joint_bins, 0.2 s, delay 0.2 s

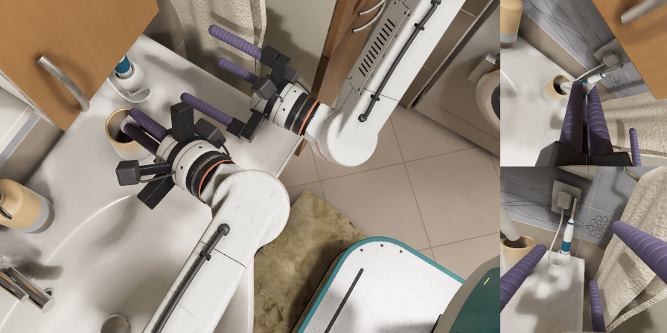R joints 118 35 34 132 -43 105 37, 646 -153 146, 100 3 -2, 3 -45 89, 116. L joints 110 32 72 122 9 86 135, 661 2 208, 89 -14 -44, 31 -53 79, 10. Torso joints 645. Camera 385 134 912, 14 -22 -96, -84 -54 0

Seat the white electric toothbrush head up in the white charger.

128 128 128 128 128 128 128 255 128 128 128 128 128 128 128 0 128
